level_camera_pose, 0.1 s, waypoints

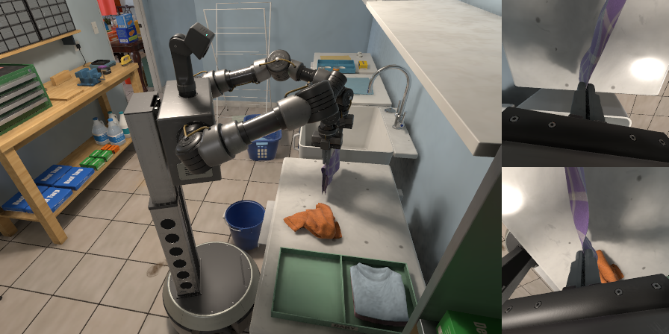R 274 690 982, 6 100 -4, 92 -7 -39, 2. L 358 690 1137, 6 100 -4, -92 7 38, 2. Base. Camera 1713, -3 58 81, 100 4 0
R568672495506600496592493461002 L590672534506600496408507538002 B500500500

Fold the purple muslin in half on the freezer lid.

R571673492511599492584486448000 L598673528511599492415513551000
